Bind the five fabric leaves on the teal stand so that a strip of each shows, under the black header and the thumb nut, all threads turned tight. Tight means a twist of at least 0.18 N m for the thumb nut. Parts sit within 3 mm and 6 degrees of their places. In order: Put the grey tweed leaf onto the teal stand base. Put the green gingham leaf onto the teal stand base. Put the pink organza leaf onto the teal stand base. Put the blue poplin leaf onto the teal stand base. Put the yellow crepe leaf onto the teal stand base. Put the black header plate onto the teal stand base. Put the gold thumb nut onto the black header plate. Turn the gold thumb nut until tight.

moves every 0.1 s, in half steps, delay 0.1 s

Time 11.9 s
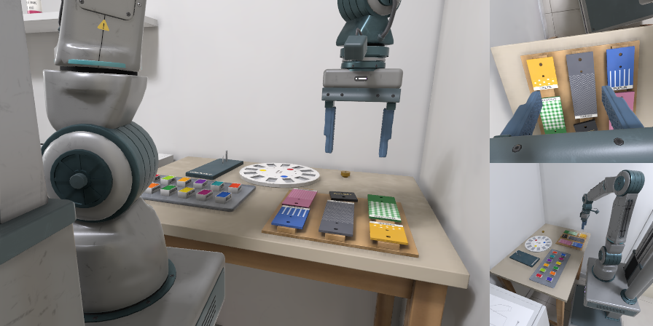C514 R547531380500600500407500537071e472434353

hold
hold
R496512502 B500500500
R493528502500498500500
R487554505500496500500
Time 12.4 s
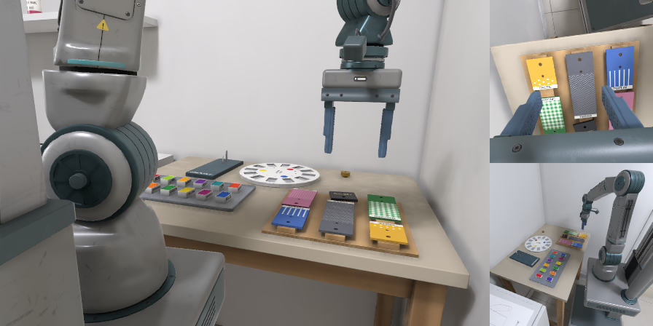C514 R546531381500600500407500537071e472434353

R486574506500496500500
R485586507500496500500
R486584506500496500500
R490564504
R494540503
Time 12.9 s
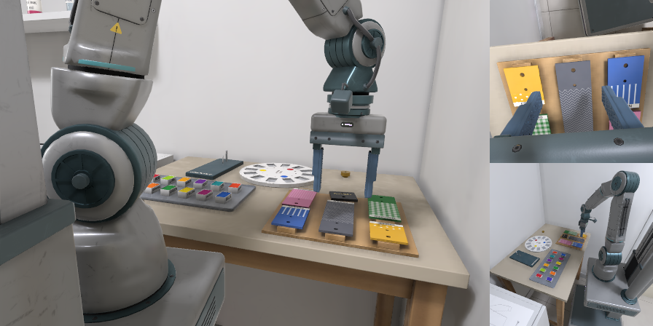C514 R543550382500600500406500534071e480436354

R499518501
R500506500
hold
hold
R500512500
R499526499500498500500
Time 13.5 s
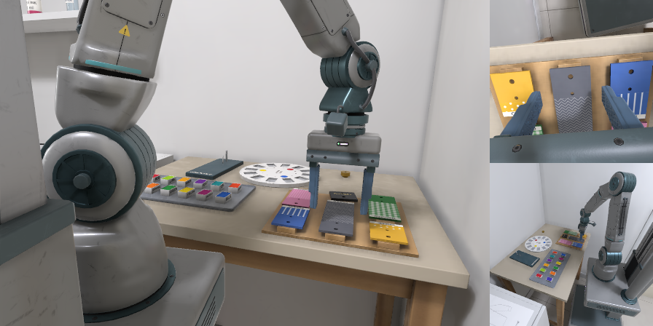C514 R542555382500600500406500533071e484437354

R499534499
R501534499500500500495
R500526500
R500518500
hold
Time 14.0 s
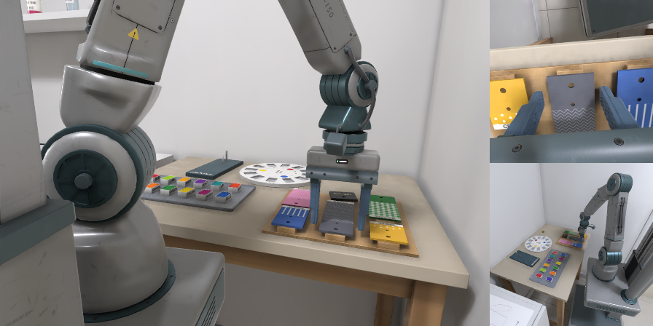C514 R542563382500600500406500533066e489439355

hold
hold
R500500500500500500479
R500500500
hold
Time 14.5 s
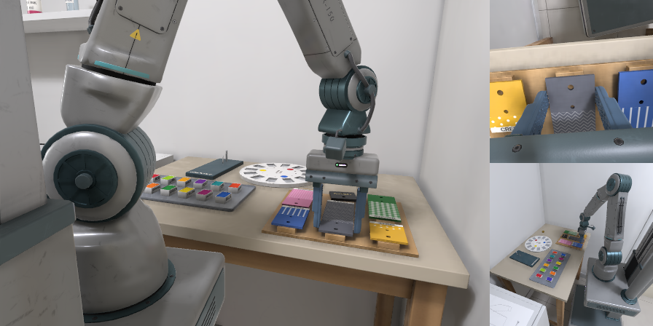C514 R542564382500600500406500533054e490439356

hold
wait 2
R500480500
R497458503500498500500
R492438517500488500500
R482436536500474500500
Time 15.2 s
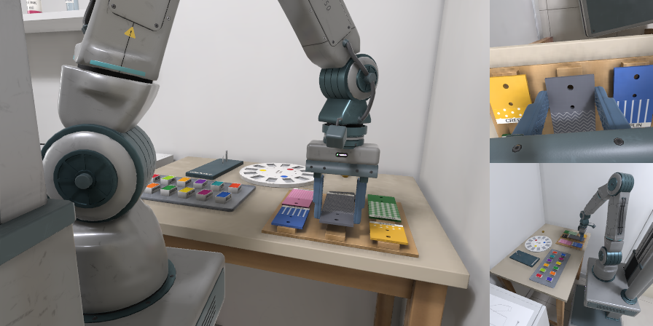C514 R542558382500600500405500532054e487438355

R470456566499454501500
R460480592500436503500
R453496607500426503500e513504515
R450500610502424504500
R450500610502422504500
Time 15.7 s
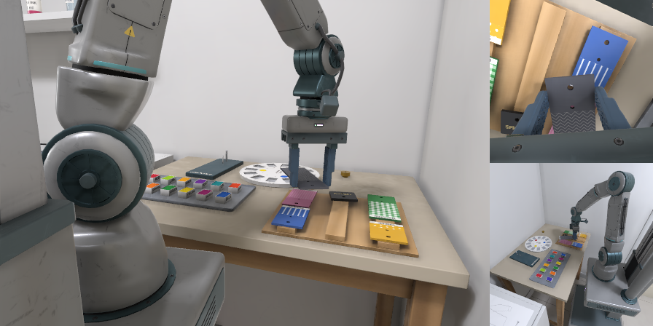C514 R532550403499600499402499481054e481436358

R450502610502422504500
R450500610502424504500
R450500610502424504500
R452500612503422503500
R450500610504422504500e549532547
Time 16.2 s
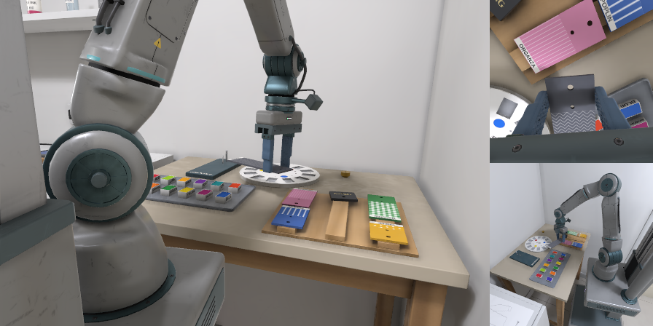C514 R518550432496600498438496422054e489440367

R450500610504424504500e554538551
R452502609503424506500
R450502610504424504500
R450500610504424504500
R450500610504424504500
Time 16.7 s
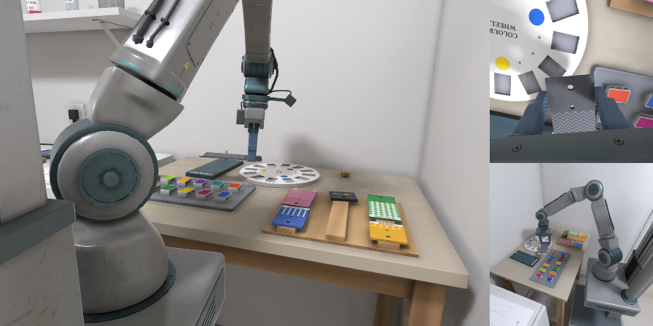C514 R505550460494600498503498400054e501450382

R450500610504422504500e527564581
R450502610504422504500e519570584
R450502607504422504500e508574588
R450506604506422506500e496576588
R456512596506422506500e488576582
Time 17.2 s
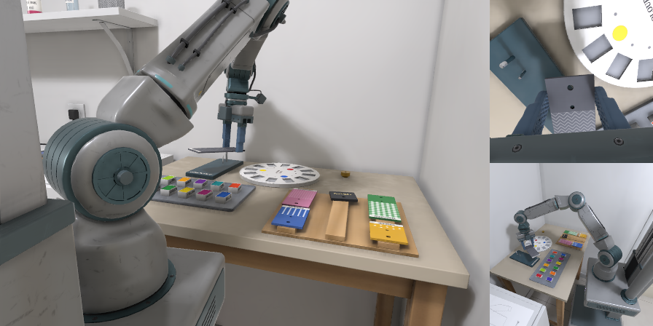C514 R492550489492600496568503426054e507467404

R468514572506438506500e487562563
R478512546504458504500
R491504521504480501500
hold
R500500500500500500500
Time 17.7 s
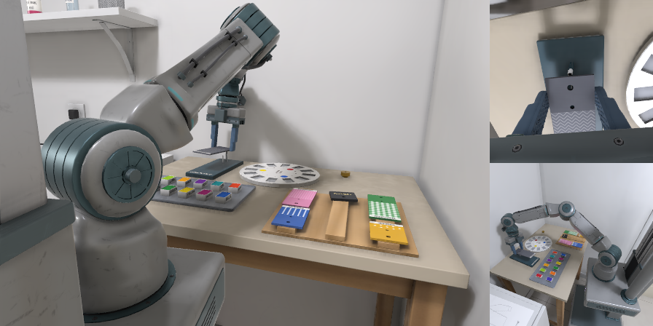C514 R485553502490599496591508459054e504481419

hold
hold
R503500506
R507500513
R506504514500500503500
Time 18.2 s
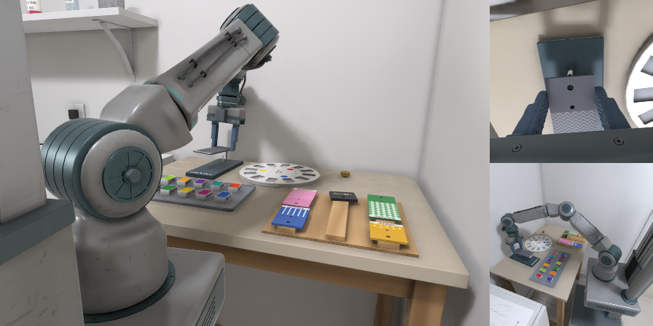C514 R485553503490599496591508459054e503481419

R504504510
R502504504
R500506503
R500510500
R501512501
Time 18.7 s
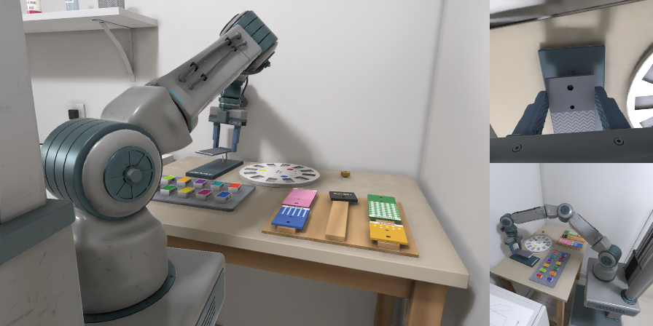C514 R486555505489599496591509459054e503484421

R503516500
R500518500
R500524500503500494500
R500528500504500487500
R500528500505500486500
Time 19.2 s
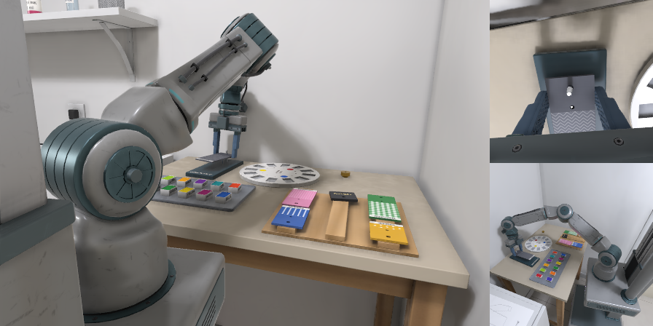C514 R486560505491600497591507459054e503485421

R500524500505500489500
R501514499503500491500
R500506500
R499502499
hold
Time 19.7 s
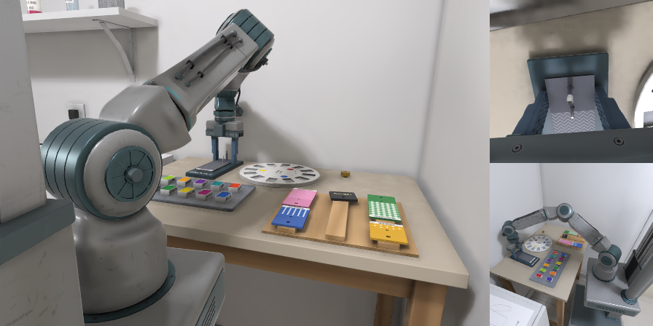C514 R486564505499600500591501459054e501483421

hold
R500500500
R500500500500500500518
hold
hold
hold
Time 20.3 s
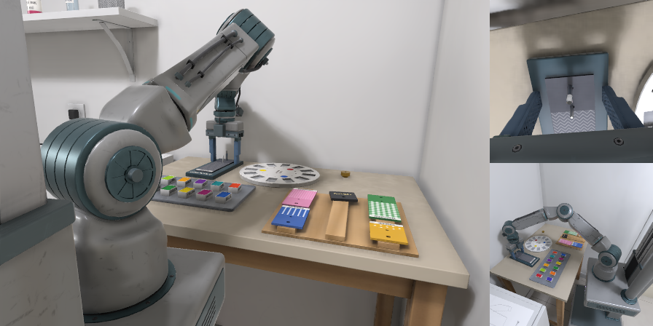C514 R486564505499600500591501459072e502483421

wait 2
R500482500
R501462499e501490493
R507436493e502478483
R519426480e508466472
R543442458
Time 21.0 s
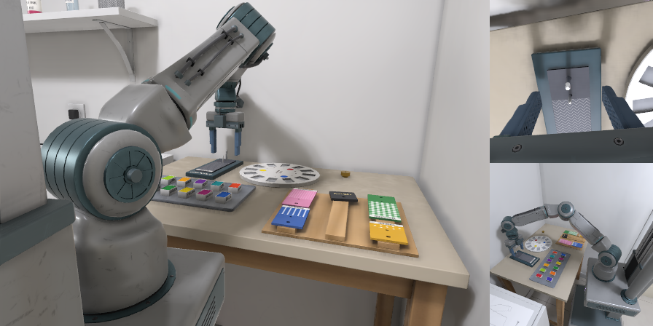C514 R487555504499600500591501459072e502480419

R564470436500498500500
R576492423
R580498419499498501500
R581502417499498501500e543474425
R581502417e541478425
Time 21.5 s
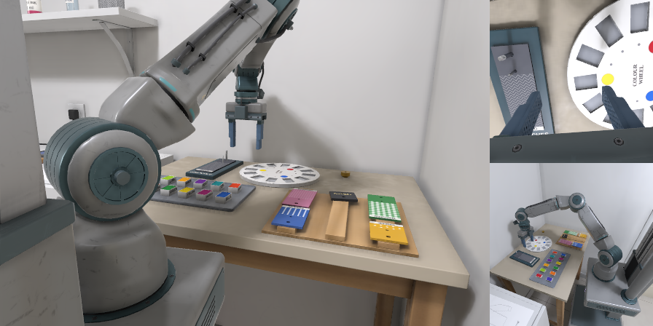C514 R505549487499600500592501461072e510469403

R581500417499498499500e535478426
R581500417499498499500e528480427
R580502419500498500500e525482427
R580502419500498500500e522486430
R581500417e521488432
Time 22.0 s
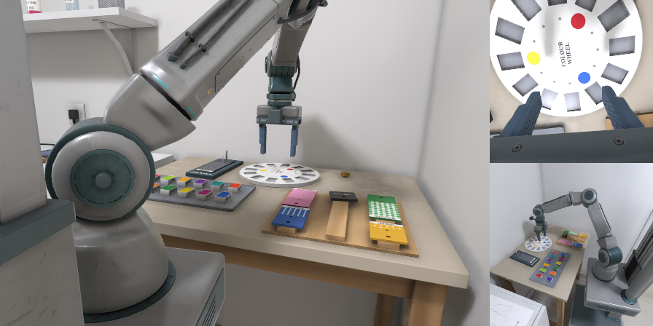C514 R526549466499600501593501462072e519464384

R581502417499498499500e517492433
R581500417
R580500419500498500500
R581500417499498501500
R581502417499498501500e517506442
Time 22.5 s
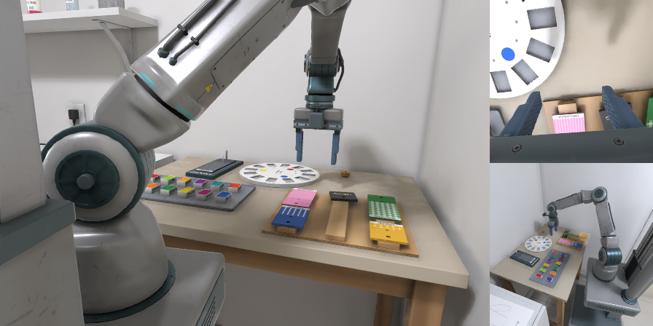C514 R548550444500600501593500464072e524462366

R580504419499498499500e518508443
R579506417499498499500e516510446
R577514419500498500500e516514452
R573522426500498500500e519520457
R557524443e516520468
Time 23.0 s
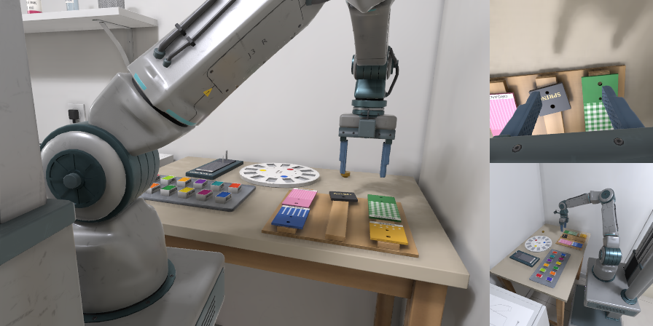C514 R569552423500600500594501466072e528464352

R537520464499498499500
R517510483
hold
R500500500500500500500
hold
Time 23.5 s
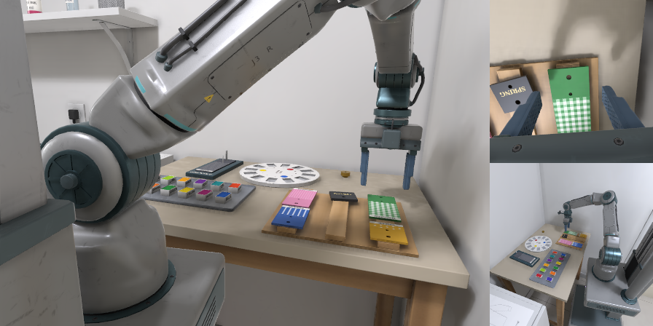C514 R576555417500600500594500467072e531467347

R500502500
R497512500
R496524502
R497532500
R499534501500500500494
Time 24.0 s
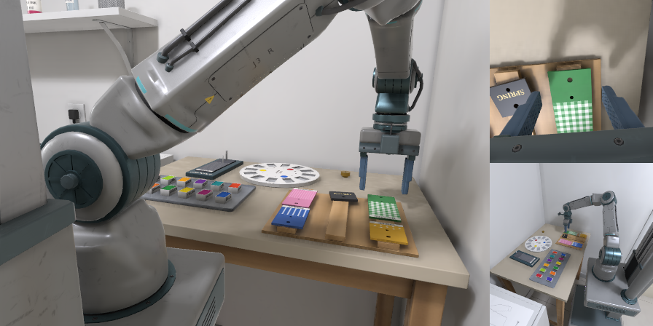C514 R576559417500600500594500467072e532468348

R499526501
R499516501
R499506499
hold
hold
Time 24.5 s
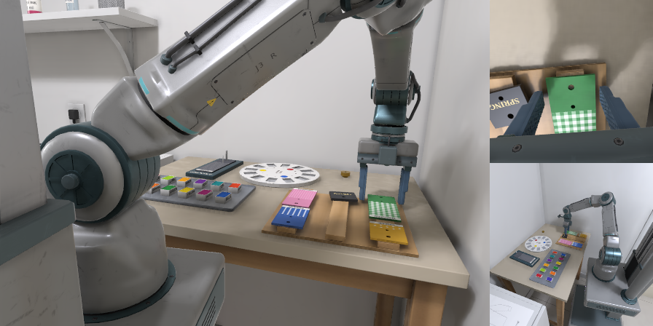C514 R575563417500600500594500467066e533470348

R500500500500500500479
hold
hold
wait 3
R500480500
R497458503
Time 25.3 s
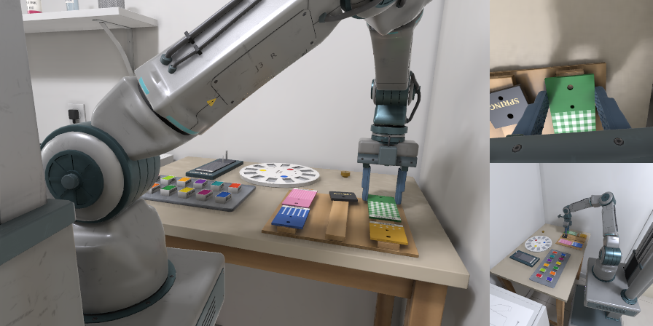C514 R575563417500600500594500467054e533470348

R485438516e483478500
R467436532
R443456557500502503500
R423482575
R414498584497502503500e489492553
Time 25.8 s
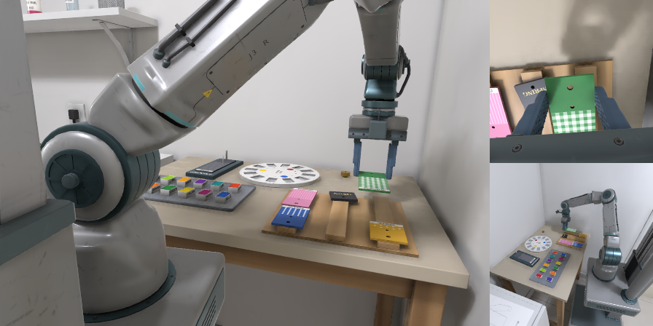C514 R569551423499600500594501466054e528464351

R413500583499502504500e491496555
R413500583e490498557
R414500584500502503500e487498560
R412500584e489504564
R413498586500502503500
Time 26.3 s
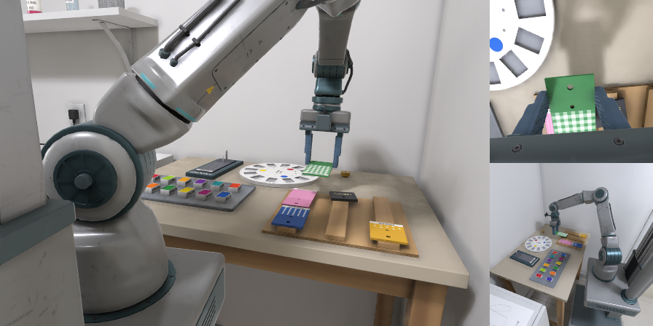C514 R546550445497600499594503465054e525463366

R413498583500502503500
R414500584500504503500
R412500584500502503500e483518573
R412500584500502503500e482522574
R413500583500502503500e478524576
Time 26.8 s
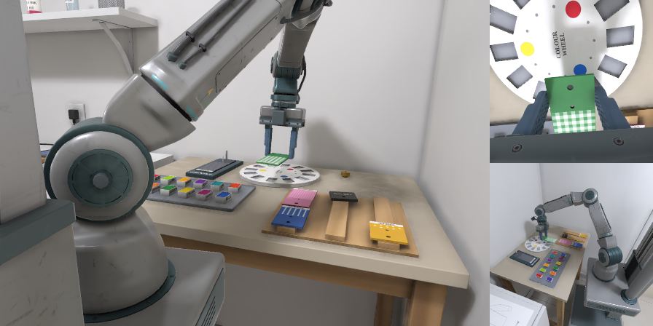C514 R523550466494600498593505463054e520465384

R413500583500502503500
R414500584500502503500
R414500584499502504500
R413506583
R417512578500502503500e461542576
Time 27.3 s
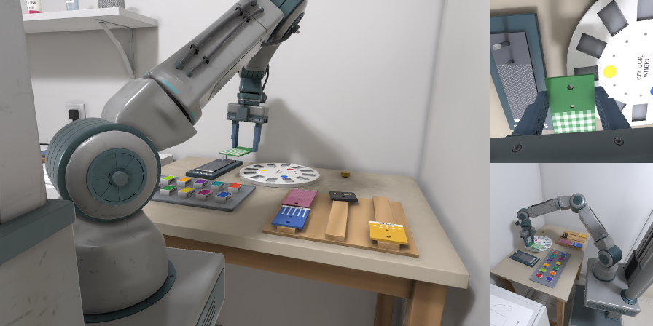C514 R500550488491600497592507461054e512472404

R436512561500502503500
R459512541500502503500
R479506519
hold
hold
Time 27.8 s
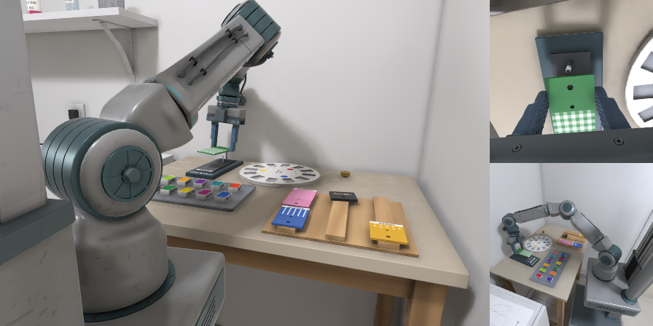C514 R485553501489599496591508459054e504480418

hold
R500500500
hold
R503500506
R506500514497502500500
R508502518
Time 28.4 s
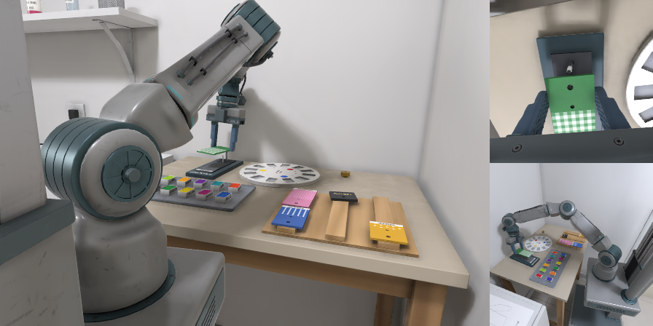C514 R485553502489599497591509459054e504480418

R506506517
R504506510
R502504504
R500506500
R500510500
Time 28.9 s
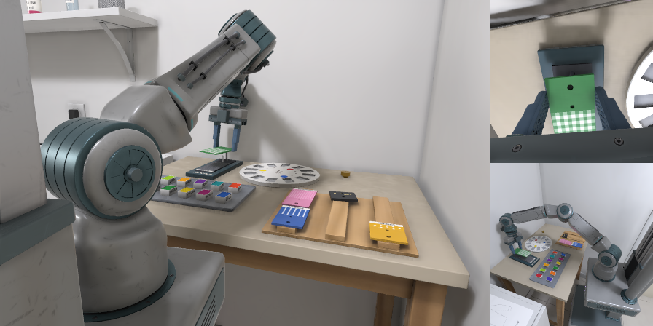C514 R486554505489599495591508459054e502483421

R503516500
R503518500
R500522500500500497500
R500524500503500491500
R500524500504500487500
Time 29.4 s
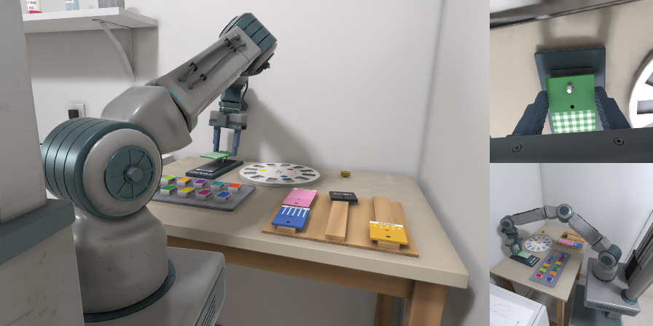C514 R486558505490599495591508459054e503485422

R500520500505500486500
R500516500504500490500
R500508500
R500504500
hold
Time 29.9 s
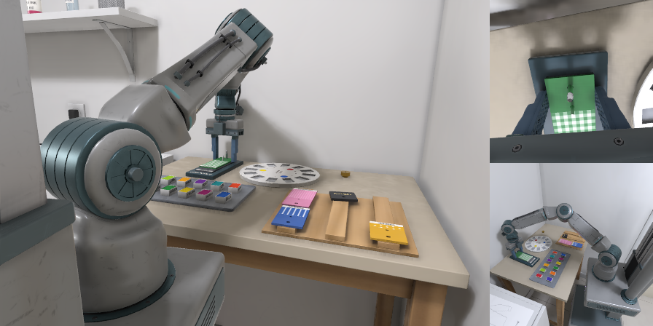C514 R486563505499600499591501459054e501483422

hold
R500500500499500499518
hold
hold
hold
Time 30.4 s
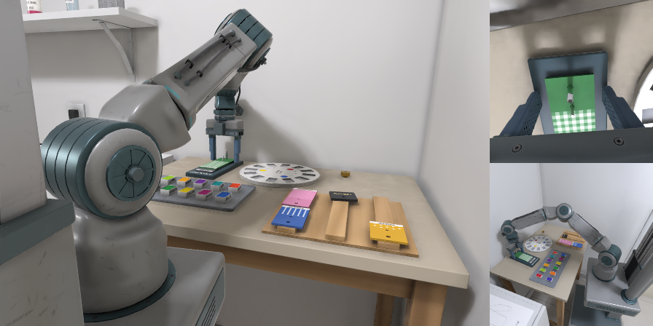C514 R486563505499600498591500459072e501483422

hold
hold
R500480500
R500458497500502500500e501486490
R504436487500512500500e502472477
R513432471500526500500
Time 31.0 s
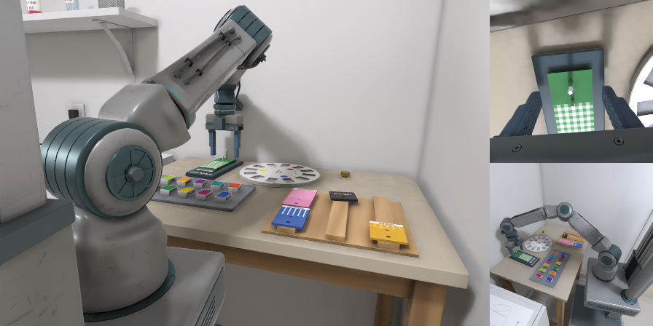C514 R486557505499600498590500457072e500481421

R526450444501550499500
R538476420501574499500
R547494401500592500500
R548498394500598500500e505428414
R548500391500600500500e495434415
